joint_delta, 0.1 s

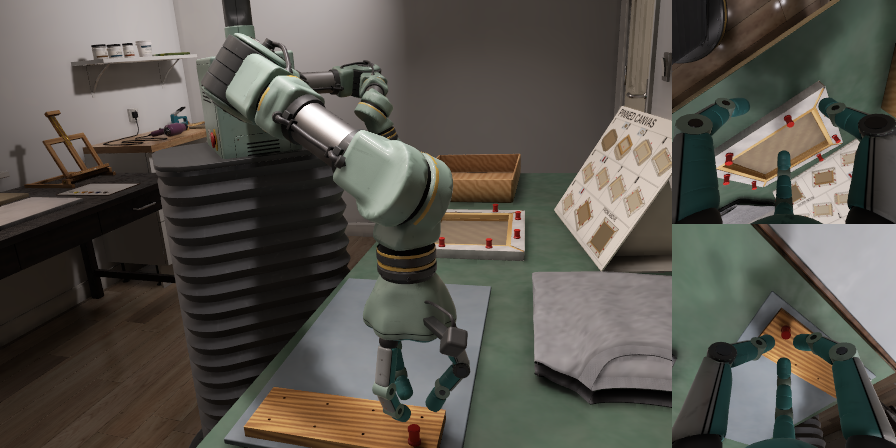R joints 66 115 -106 60 -81 76 -55, 18 -803 77, 1 1 -100, -87 50 0, 25, tips 0 -21 146, 18 10 147, -18 10 147. L joints 89 9 -104 123 -149 100 138, 401 -36 85, 33 -8 -94, 60 78 15, 87, tips 0 52 147, 45 -26 146, -44 -25 147. Torso joints 375. Base. Camera -206 -1274 441, 29 91 -29, 94 -33 -8

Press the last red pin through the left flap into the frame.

R520488466482512482495501t500500500i499500500m500500500 L500501500501500500500501t500500500i500500500m500500500 B500500500
